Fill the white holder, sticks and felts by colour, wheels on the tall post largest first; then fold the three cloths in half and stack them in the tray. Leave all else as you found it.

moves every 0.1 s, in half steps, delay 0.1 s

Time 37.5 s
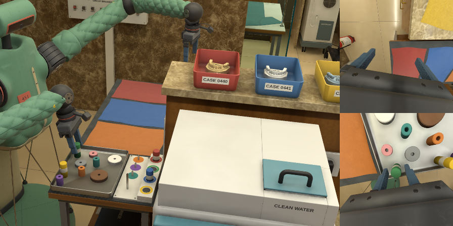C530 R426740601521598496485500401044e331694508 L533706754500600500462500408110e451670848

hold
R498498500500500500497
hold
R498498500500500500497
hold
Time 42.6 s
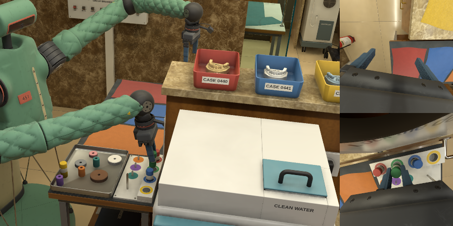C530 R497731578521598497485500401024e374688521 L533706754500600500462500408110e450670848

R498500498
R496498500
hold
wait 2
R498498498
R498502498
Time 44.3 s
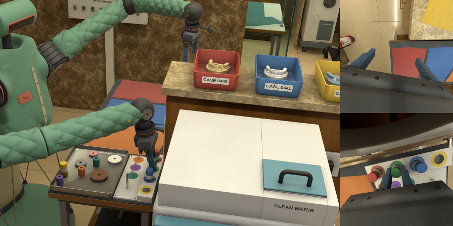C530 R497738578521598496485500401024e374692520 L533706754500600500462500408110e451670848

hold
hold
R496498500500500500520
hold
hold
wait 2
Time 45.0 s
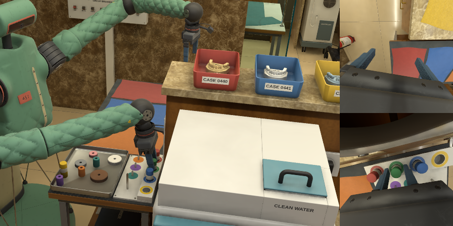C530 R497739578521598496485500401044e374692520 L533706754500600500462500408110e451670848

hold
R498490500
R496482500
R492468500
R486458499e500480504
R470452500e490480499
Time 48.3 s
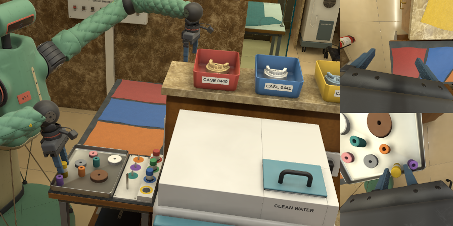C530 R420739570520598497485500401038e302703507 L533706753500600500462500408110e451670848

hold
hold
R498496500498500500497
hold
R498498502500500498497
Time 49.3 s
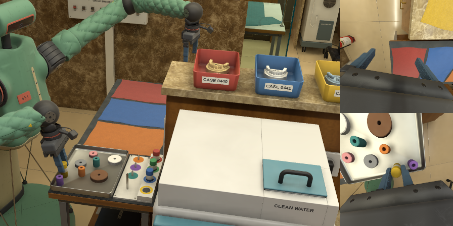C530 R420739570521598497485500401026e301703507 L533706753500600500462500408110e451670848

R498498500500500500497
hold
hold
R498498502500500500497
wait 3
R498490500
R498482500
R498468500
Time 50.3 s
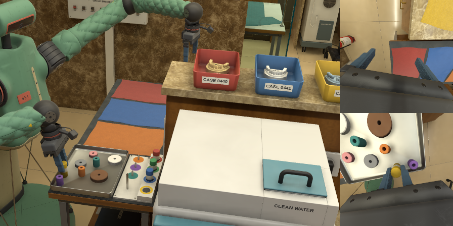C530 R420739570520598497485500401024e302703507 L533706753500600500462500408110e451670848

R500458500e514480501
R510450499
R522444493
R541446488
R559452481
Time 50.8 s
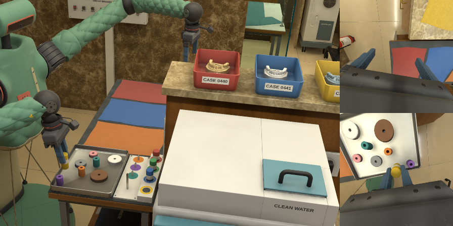C530 R421730570520598497485500401024e305699507 L533706753500600500462500408110e451670848

R575464478
R586472473
R590480471e578476504
R594484471
R592484471
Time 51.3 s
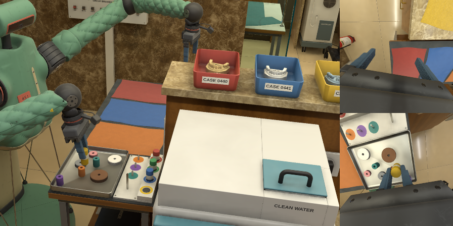C530 R442720563520598497485500401024e322693508 L534706753500600500462500408110e451670848

R596486469
R592488469e577488512
R592490471e579482516
R588490473
R584494475
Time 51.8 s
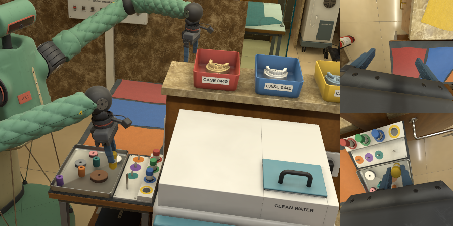C530 R464717556520598497485500401024e341689510 L534706753500600500462500408110e451670848

R573504476
R567512480
R557522483e555506515
R547532487e543508512
R531538490
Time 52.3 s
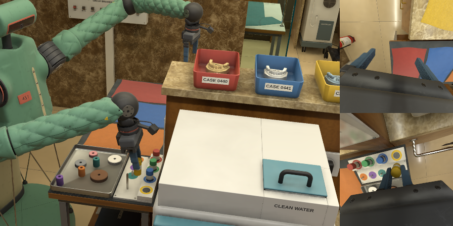C530 R487720550520598497485500401024e356688514 L534706754500600500462500408110e451670848

R518540493
R510534497
R504528498
R500520498
R498512500
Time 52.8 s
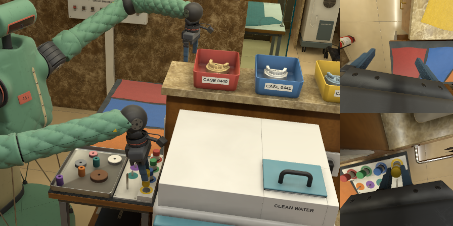C530 R492729549520598497485500401024e360692515 L533706754500600500462500408110e450670848

R498504500
hold
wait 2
R498498500
R498500500
R498504498
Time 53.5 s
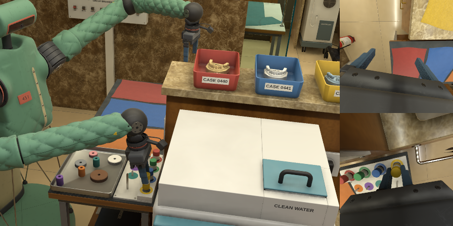C530 R492732549520598497485500401024e360693515 L533706754500600500462500408110e450670848

R498508498
R498512500
R498514500
R498514500
R498512500
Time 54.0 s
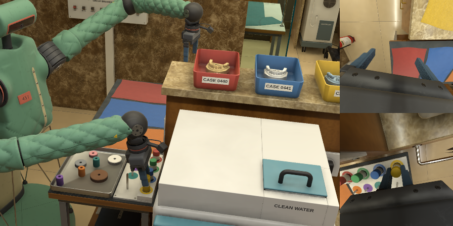C530 R493735549520598497485500401024e360694514 L533706754500600500462500408110e451670848

R498510500e508502502
R496510500
R496506500
hold
R498500498
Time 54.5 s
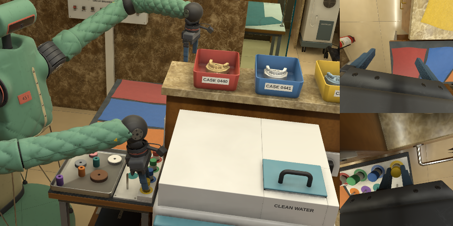C530 R493738549520598497485500401024e360694514 L533706754500600500462500408110e450670848

hold
hold
hold
R498498500500500500520
hold
hold
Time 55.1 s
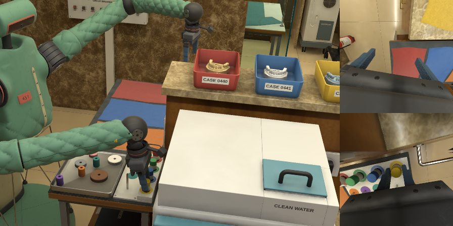C530 R493738549520598497485500401041e360695514 L533706754500600500462500408110e451670848

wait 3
R496490500
R496482500
R496468500
R494458500
R486448501
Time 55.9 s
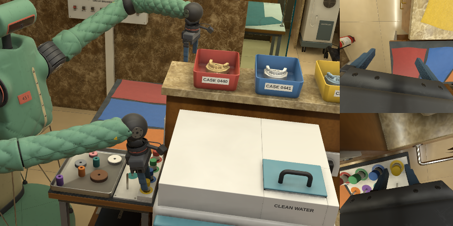C530 R492735549520598497485500401044e360694514 L533706754500600500462500408110e451670848

R474444503500500500497
R456450506e482484497
R438462507502500502500e466488492
R421478508502500506500e455496487
R411490509502500508500e455504487
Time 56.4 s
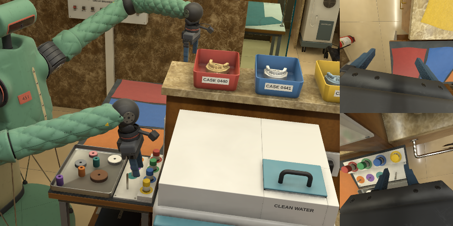C530 R484723550520598497485500401041e354689513 L533706754500600500462500408110e451670848

R405498511502500508500e445510485
R405504511502500508497e447512487
R405508511501500510500e443512487
R407512511501500510500e447514489
R405514513501500510500e446514491
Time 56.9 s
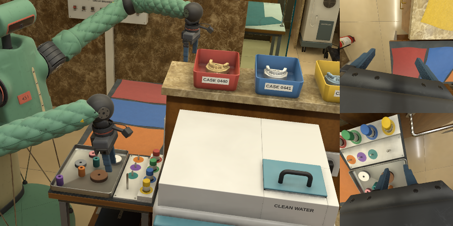C530 R461723553513599498485500401038e337691509 L533706754500600500462500408110e451670848

R405514513503500510497
R403516513503500510500
R407514511502500508500
R407518511502500508500
R413522511502500508500
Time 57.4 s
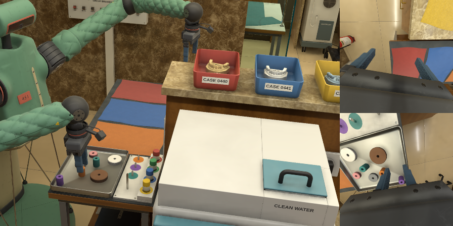C530 R439727556506600499485500401035e319696507 L533706753500600500462500408110e451670848

R423530510502500508500
R437536509e458512502
R460540506e468512500
R476540505
R488538503
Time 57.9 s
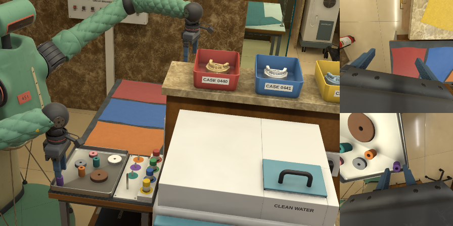C530 R419736558501600500485500401035e305701507 L533706753500600500462500408110e451670848

R494530500
R498518500
R498512500
hold
hold
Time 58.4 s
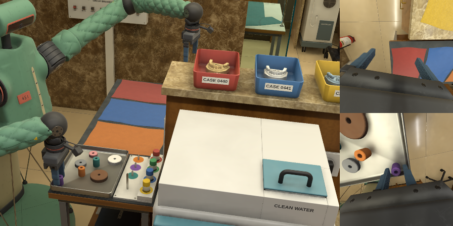C530 R418743559501600500485500401035e303703507 L533706753500600500462500408110e451670848

hold
hold
hold
R500496502
hold
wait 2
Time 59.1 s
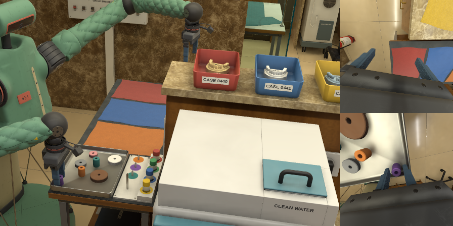C530 R418744559501600500485500401035e303703507 L533706753500600500462500408110e451670848

R498498502500500500497
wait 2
R498498500500500500497
hold
R498498500500500500497
hold
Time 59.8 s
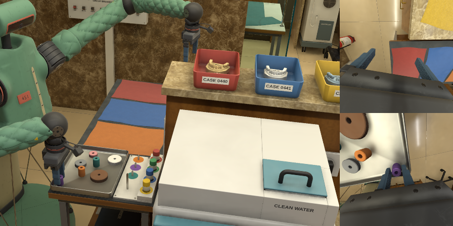C530 R418744559500600500485500401029e303703507 L533706753500600500462500408110e451670848

R498496500500500500497
hold
R498498502500500500497
hold
R498498500
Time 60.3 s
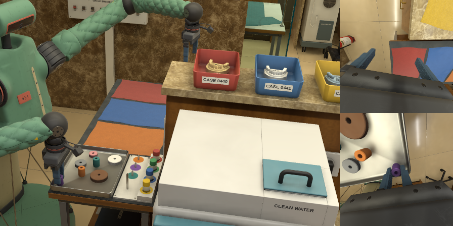C530 R418744559500600500485500401023e303703507 L533706753500600500462500408110e451670848

hold
R498496500500500500497
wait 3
R498492500
R500484500
R500472502
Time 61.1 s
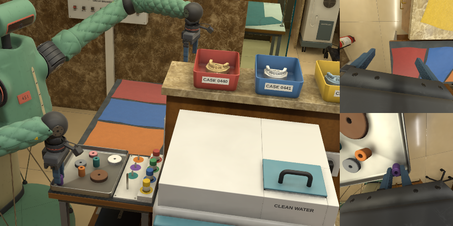C530 R418743559500600500485500401022e303703507 L533706753500600500462500408110e451670848

R504462504
R514454507
R527452514
R545460523e566470500
R560472529
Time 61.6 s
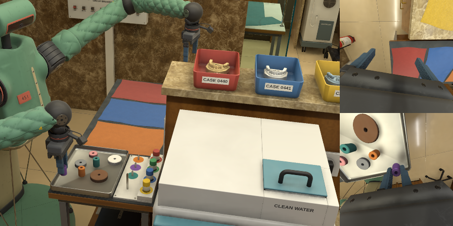C530 R422733561500600500485500401022e309700507 L533706753500600500462500408110e451670848

R574482534
R576492534
R578498536
R576500534
R578498536e595480517
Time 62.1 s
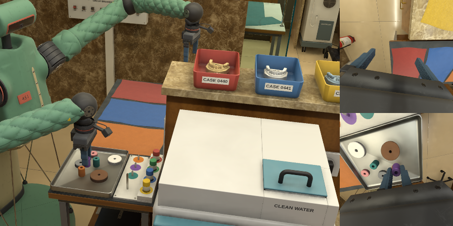C530 R440730569500600500485500401022e331693508 L534706753500600500462500408110e451670848

R578498536e595480521
R578498536e593484523
R578500534e593492525
R578500534e589492527
R574502534e585494529
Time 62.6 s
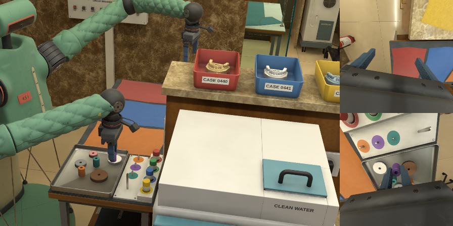C530 R461731578500600500485500401022e353689513 L533706754500600500462500408110e451670848

R568506532e579500528
R557512525e567504526
R541516518
R525516511
R512512503
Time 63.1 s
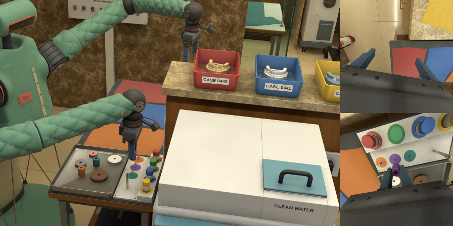C530 R478734586500600500485500401022e370688519 L534706754500600500462500408110e451670848

R504508500
hold
R498500500
hold
hold
hold
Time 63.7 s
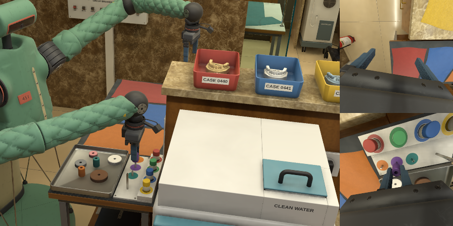C530 R480736586500600500485500401022e372689520 L533706754500600500462500408110e451670848

hold
R496498498
R494498498
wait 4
R498498498
R500498498
R500500498
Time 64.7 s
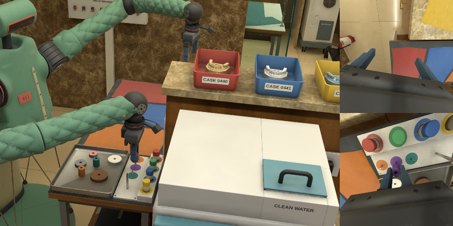C530 R480736586500600500485500401022e372689520 L533706754500600500462500408110e451670848

R500502498
R498504498
R498508500
R496510500
R498510500
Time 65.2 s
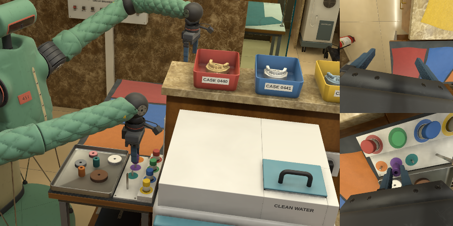C530 R480738586500600500485500401022e372690520 L533706754500600500462500408110e451670848

R498510498
R498510498
R496510498
R498510500
R498508500
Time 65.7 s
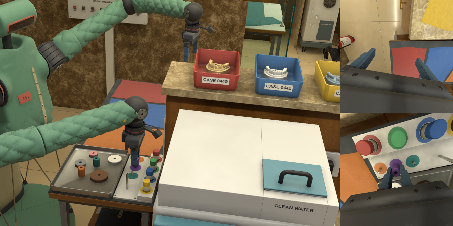C530 R480741586500600500485500401022e372691520 L533706754500600500462500408110e451670848

R498504500
R496502498
hold
hold
R498498500500500500515
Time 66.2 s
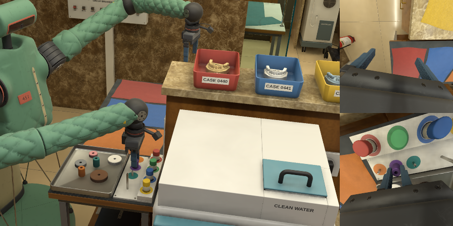C530 R480743586500600500485500401022e372692519 L533706754500600500462500408110e451670848

hold
hold
hold
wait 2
R496492500
R494482500
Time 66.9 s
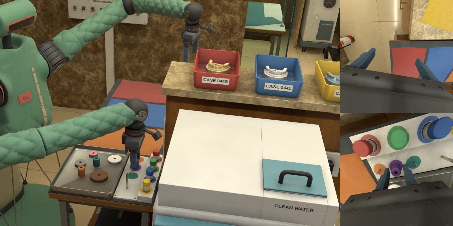C530 R480743586500600500485500401037e372692519 L533706754500600500462500408110e451670848

R488468499e500486502
R480458499
R462456496
R442464491
R425478480
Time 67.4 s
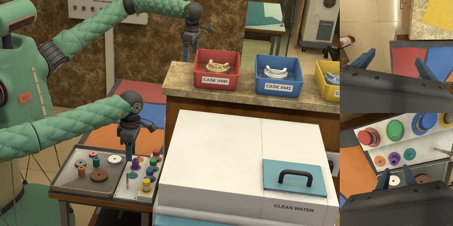C530 R475734585500600500485500401037e369689519 L533706754500600500462500408110e451670848

R415488473
R410494469e423508474
R410496469e423508478
R408498469e417512477
R409502471
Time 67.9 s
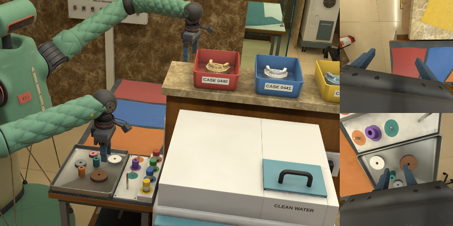C530 R455732579501600500485500401037e348690512 L533706754500600500462500408110e451670848

R417510473
R427520476
R447528483
R465532490
R484534495
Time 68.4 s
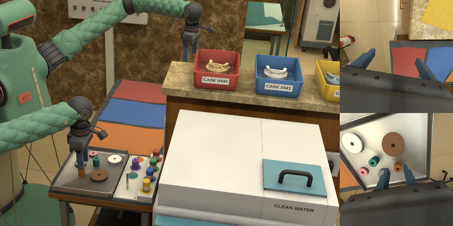C530 R435737573500600500485500401037e329695508 L533706754500600500462500408110e451670848

R494532500
R498522500
R498510500
R498504500
hold
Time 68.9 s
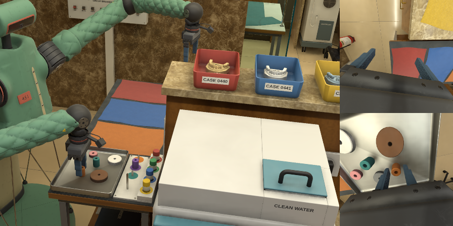C530 R434744572500600500485500401037e326698507 L533706753500600500462500408110e451670848

R498498500
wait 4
R500498502
hold
R498498500
hold
hold
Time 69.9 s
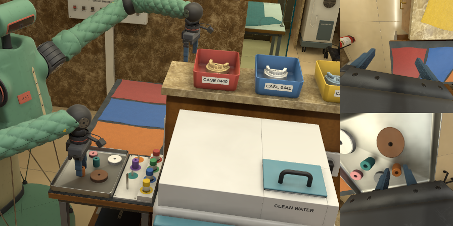C530 R434744573500600500485500401037e327698507 L533706754500600500462500408110e451670848

R498498500500500500497
hold
hold
R498498500500500500497
hold
R498498500500500500497
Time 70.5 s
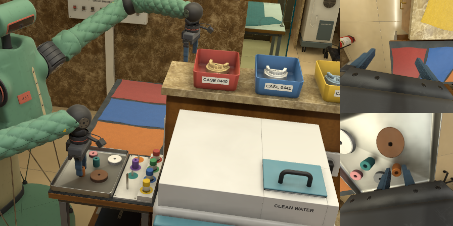C530 R434744573500600500485500401031e327698507 L533706754500600500462500408110e451670848

hold
R498496500500500498497
hold
R498498500500500500497
hold
